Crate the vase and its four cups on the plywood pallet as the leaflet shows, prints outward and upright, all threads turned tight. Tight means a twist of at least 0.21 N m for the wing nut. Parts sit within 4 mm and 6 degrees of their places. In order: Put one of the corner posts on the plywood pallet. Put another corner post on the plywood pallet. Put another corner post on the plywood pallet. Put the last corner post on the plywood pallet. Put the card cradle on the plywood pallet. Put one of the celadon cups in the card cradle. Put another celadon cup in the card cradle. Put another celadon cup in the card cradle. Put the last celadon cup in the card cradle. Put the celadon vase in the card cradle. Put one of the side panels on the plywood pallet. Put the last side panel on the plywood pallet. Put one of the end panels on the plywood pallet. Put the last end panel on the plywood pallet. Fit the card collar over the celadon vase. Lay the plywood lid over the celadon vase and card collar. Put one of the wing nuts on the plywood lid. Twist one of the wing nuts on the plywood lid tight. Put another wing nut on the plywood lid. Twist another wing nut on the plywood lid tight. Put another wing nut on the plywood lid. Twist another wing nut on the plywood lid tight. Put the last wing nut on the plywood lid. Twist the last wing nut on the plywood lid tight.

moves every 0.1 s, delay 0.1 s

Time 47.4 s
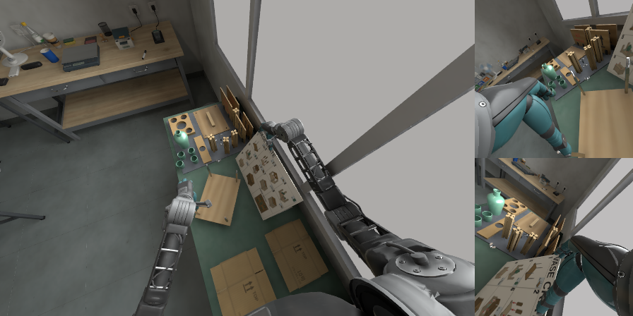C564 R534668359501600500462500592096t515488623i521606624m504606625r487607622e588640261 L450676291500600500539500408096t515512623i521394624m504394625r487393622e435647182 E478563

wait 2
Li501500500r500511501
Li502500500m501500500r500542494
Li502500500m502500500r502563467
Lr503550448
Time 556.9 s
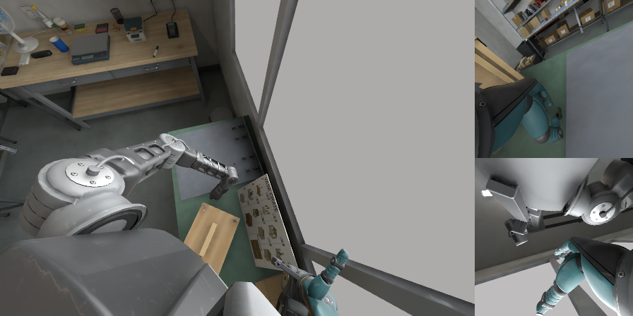C569 R546577226531429562469430435096t515488623i521606624m504606625r487607622e510634128 L471750288501600500573499568013t517473606i517434607m506457574r490460566e437632307 E545569

L500510499t500495500i500504500
L500506500
Li500504500
Lt500498500i500505500
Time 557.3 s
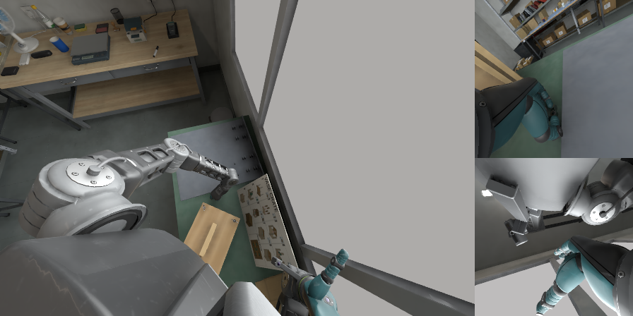C569 R546577226531429562469430435096t515488623i521606624m504606625r487607622e510634128 L470754288500600500574499567008t517469606i518436607m506457574r490460566e440634304 E545569

hold
Lt500498500i500505500
Lt500498500i500505500
Lt500501500i500501500
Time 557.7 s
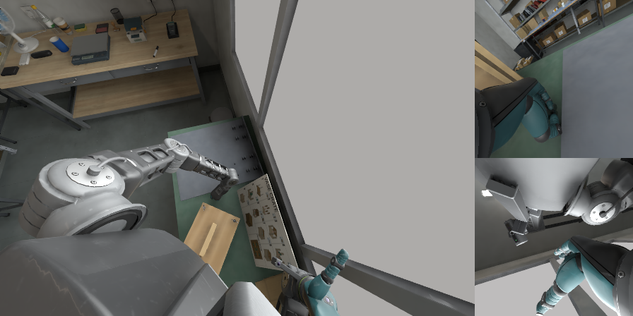C569 R546577226531429562469430435096t515488623i521606624m504606625r487607622e510634128 L470754288500600500574499567003t517467607i518441608m506457574r490460566e440634304 E545569

Lt501499498i501502498m500500499r500500498
Lt501497498i501502498m500500497r500500497
Lt501496498i501504498r500500497
Lm500500497r500500497
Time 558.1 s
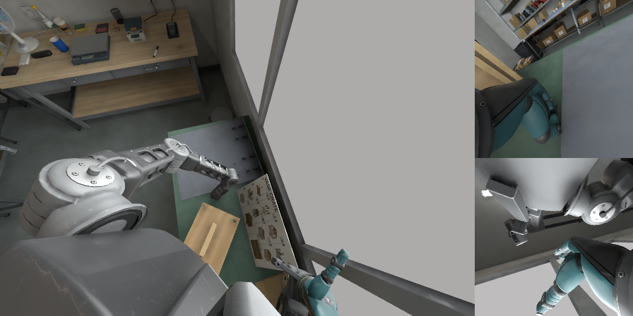C569 R546577226531429562469430435096t515488623i521606624m504606625r487607622e510634128 L470754288500600500574499567002t518466606i519442607m506457572r490460564e440634304 E545569

Lt500497499m500500497r500500497
Lm500500497r500500497
Lm500500497r500500497
Lm500500497r500499498
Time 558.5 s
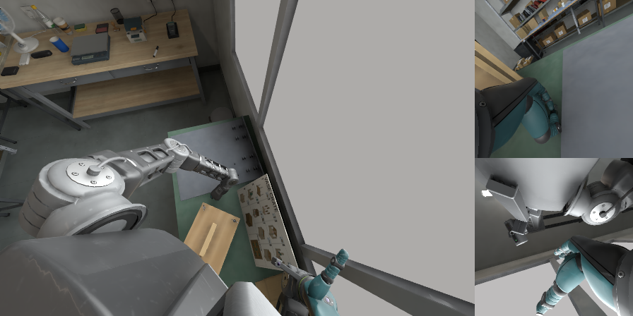C569 R546577226531429562469430435096t515488623i521606624m504606625r487607622e510634128 L470754288500600500574499567002t518466606i519442607m506457569r490460561e440634304 E545569

L500498500
L500494500m500499498r500499499
L500488501
L500483500
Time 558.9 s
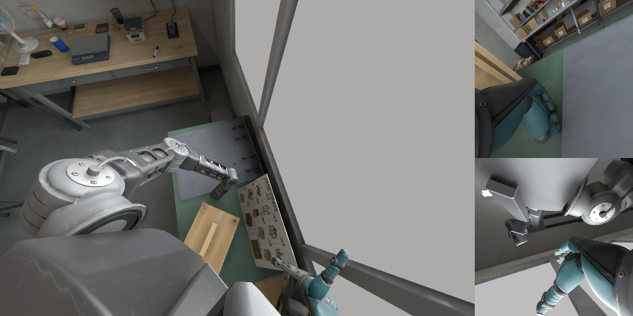C569 R546577226531429563469430435096t515488623i521606624m504606625r487607622e510634128 L470753288500600500574499567002t518466606i519442608m506456565r490459558e438633306 E545569

L500476500
L500468500e486483520
L500457500
L500447500
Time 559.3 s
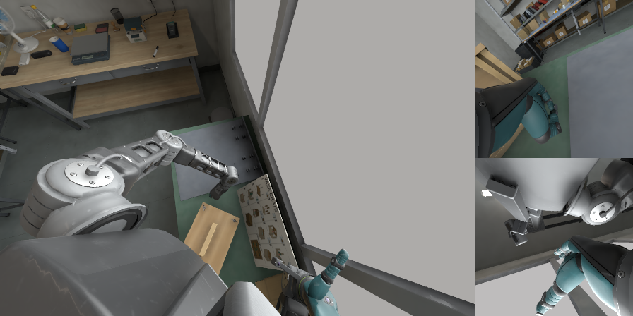C569 R546577226531429563469430435096t515488623i521606624m504606625r487607622e510634128 L470741288501600501574499567002t518466606i519442608m506456565r490458558e432626314 E545569

L500443500
L500441500
L500441499
L499442499
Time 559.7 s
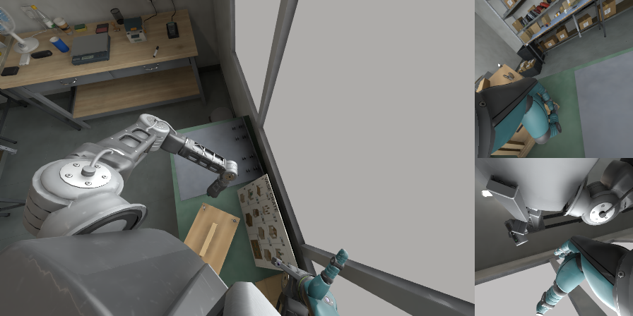C569 R546577226531429563469430435096t515488623i521606624m504606625r487607622e510634128 L471718288501600501574499567002t518466606i519442608m506456565r490458558e422616322 E545569

L500447500
L500454500
L501467500
L501479500
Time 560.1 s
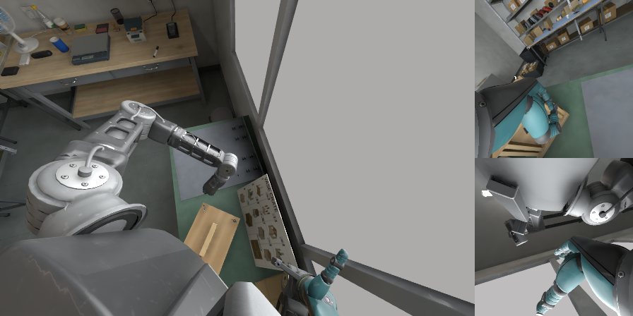C568 R546577226531429563469430435096t515488623i521606624m504606625r487607622e510634128 L470699288501600501574499567002t518466606i519442608m506456565r490458558e417609326 E545569

L501490500
L500497500
hold
hold
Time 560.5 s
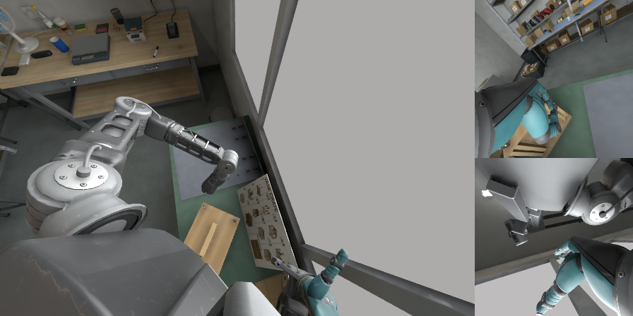C569 R546577226531429562469430435096t515488623i521606624m504606625r487607622e510634128 L470693288500600501574499567002t518466606i519442608m506456565r490458558e416607326 E545569

L500500500 B499497503
B495490511
B488480523
B481470536
B475461547
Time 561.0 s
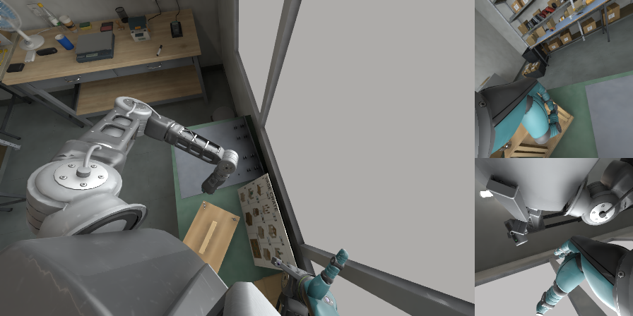C568 R546577225531428563470430435096t515488623i521606624m504606625r487607622e511634127 L470693287500600501573499568002t518466606i519442608m506456565r490458558e415607324 E545569

B469454556
B463450563
B458448567
B455449569
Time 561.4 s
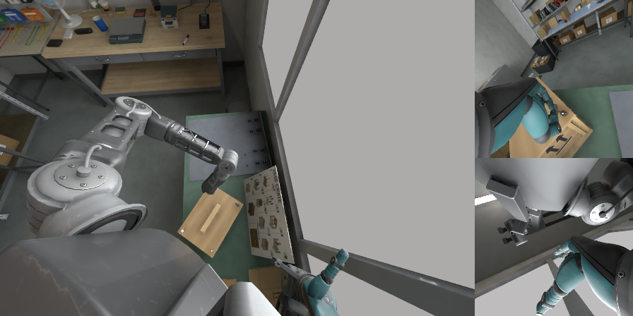C568 R549576223528428564473430434096t515488623i521606624m504606625r487607622e520633122 L469692281500600501570499571002t518466606i519442608m506456565r490458558e410606312 E545569

B453452568
B454456564
B456462558
L501500500500501500500 B461470551
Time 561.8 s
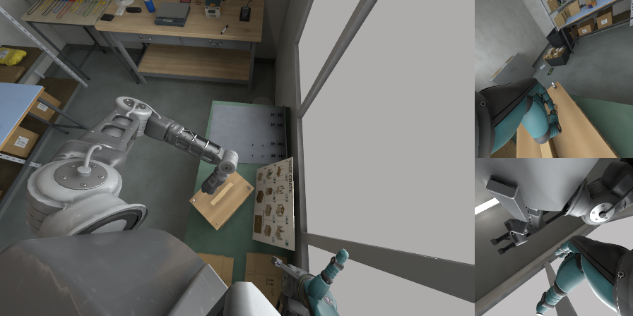C569 R542576222529428563472430434096t515488623i521606624m504606625r487607622e510633122 L464692281500600501571499570002t518466606i519442608m506456565r490458558e406606314 E545569

B468478541
B477485530
B486492517
hold
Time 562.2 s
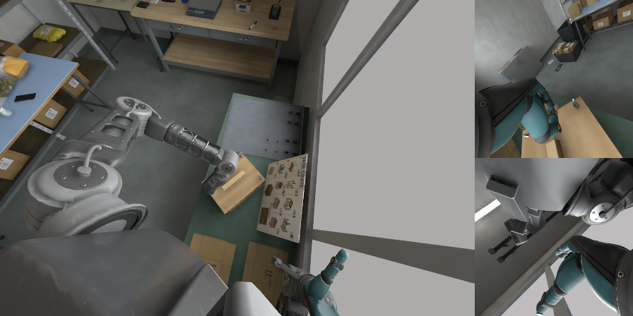C569 R542576221531429563470430435096t515488623i521606624m504606625r487607622e506633124 L466692283500600501574499567002t518466606i519442608m506456565r490458558e411606321 E545569

L501499502
hold
hold
hold
